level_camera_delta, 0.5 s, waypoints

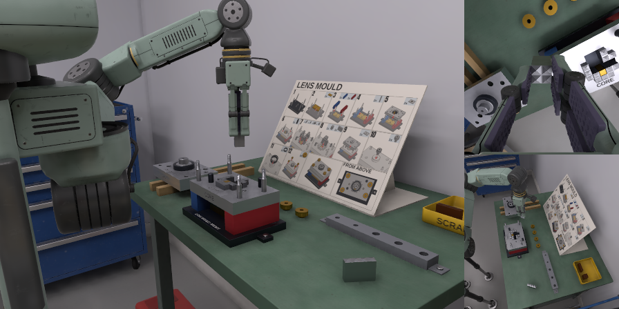R 9 154 875, -1 100 1, 5 1 -100, 23. Base. Camera 1188, -1 24 97, 100 4 0

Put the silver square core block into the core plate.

R493525407499614500477 B500500500
